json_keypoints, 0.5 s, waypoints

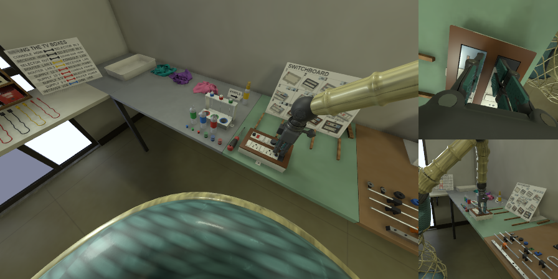R 592 -176 65, -1 -2 -100, -97 24 0, 26. Base. Camera 123 23 603, 60 20 -77, 31 -95 0
{"arm": {"points": [592.7, -173.7, 185.0, 614.4, -182.0, 65.0, 569.4, -170.7, 65.0]}, "base": [0.0, 0.0, 0.000]}

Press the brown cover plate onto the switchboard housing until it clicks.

{"arm": {"points": [592.9, -174.3, 191.2, 614.7, -182.6, 71.2, 569.6, -171.3, 71.2]}, "base": [0.0, 0.2, 0.000]}
